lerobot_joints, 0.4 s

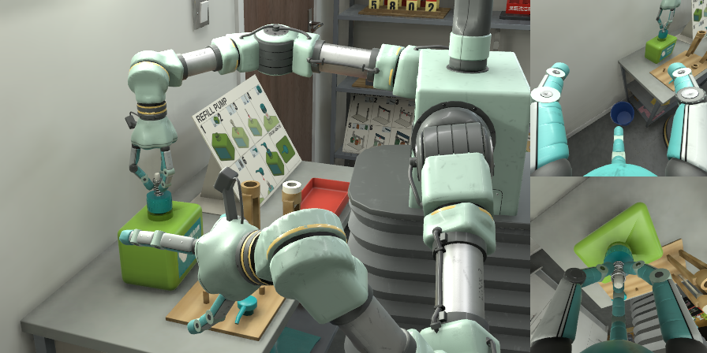R joints 97 11 -103 55 -109 102 -13, 630 -84 214, 0 0 -100, -91 -41 0, 16, tips 0 -16 147, 14 8 147, -14 8 147. L joints -9 57 61 112 -107 108 -131, 370 479 372, 73 -54 -42, -44 -84 31, 142, tips 0 82 147, 71 -41 147, -71 -41 147. Torso joints 387. Base. Camera 104 1199 813, 20 -90 -40, -98 -22 -1
{"right_j1.pos": 97.4, "right_j2.pos": 10.5, "right_j3.pos": -103.1, "right_j4.pos": 54.9, "right_j5.pos": -108.9, "right_j6.pos": 101.6, "right_j7.pos": -12.8, "right_grip.pos": 12, "right_thumb_x.pos": 0.0, "right_thumb_y.pos": -16.0, "right_thumb_z.pos": 146.9, "right_index_x.pos": 14.1, "right_index_y.pos": 8.0, "right_index_z.pos": 147.2, "right_middle_x.pos": -14.1, "right_middle_y.pos": 8.1, "right_middle_z.pos": 147.2, "left_j1.pos": -9.0, "left_j2.pos": 57.4, "left_j3.pos": 61.3, "left_j4.pos": 111.7, "left_j5.pos": -106.6, "left_j6.pos": 107.5, "left_j7.pos": -130.7, "left_grip.pos": 100, "left_thumb_x.pos": 0.0, "left_thumb_y.pos": 82.0, "left_thumb_z.pos": 146.6, "left_index_x.pos": 71.1, "left_index_y.pos": -41.0, "left_index_z.pos": 146.5, "left_middle_x.pos": -71.1, "left_middle_y.pos": -41.0, "left_middle_z.pos": 146.5, "t1.pos": 386.7, "forward.pos": 0.0, "left.pos": 0.0, "turn_left.pos": 0.0}

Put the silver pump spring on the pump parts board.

{"right_j1.pos": 98.7, "right_j2.pos": 10.5, "right_j3.pos": -103.2, "right_j4.pos": 54.8, "right_j5.pos": -108.5, "right_j6.pos": 102.8, "right_j7.pos": -13.5, "right_grip.pos": 0, "right_thumb_x.pos": 0.0, "right_thumb_y.pos": -7.8, "right_thumb_z.pos": 142.4, "right_index_x.pos": 2.5, "right_index_y.pos": 1.2, "right_index_z.pos": 140.0, "right_middle_x.pos": -2.4, "right_middle_y.pos": 1.4, "right_middle_z.pos": 139.9, "left_j1.pos": -9.0, "left_j2.pos": 57.4, "left_j3.pos": 61.4, "left_j4.pos": 111.7, "left_j5.pos": -106.6, "left_j6.pos": 107.5, "left_j7.pos": -130.7, "left_grip.pos": 100, "left_thumb_x.pos": 0.0, "left_thumb_y.pos": 82.0, "left_thumb_z.pos": 146.6, "left_index_x.pos": 71.1, "left_index_y.pos": -41.1, "left_index_z.pos": 146.5, "left_middle_x.pos": -71.1, "left_middle_y.pos": -41.0, "left_middle_z.pos": 146.5, "t1.pos": 386.7, "forward.pos": 0.0, "left.pos": 0.0, "turn_left.pos": 0.0}
